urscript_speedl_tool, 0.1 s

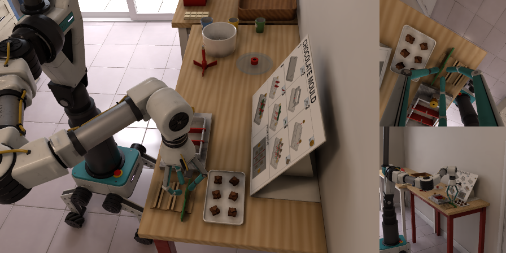R -81 780 494, 0 100 0, -98 0 18, 22, tips 0 -17 199, 15 9 199, -15 8 199. Base. Camera 847, -6 74 67, 100 8 0

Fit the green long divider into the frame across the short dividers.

speedl(in_tool([0.001, -0.005, 0.063, 0.00, 0.00, 0.00]), a=5)
rq_move(232)
set_thumb([0.000, 0.000, 0.000])
set_index([0.000, 0.000, 0.000])
set_middle([0.000, 0.000, 0.000])
set_base([0.000, 0.000, 0.00])
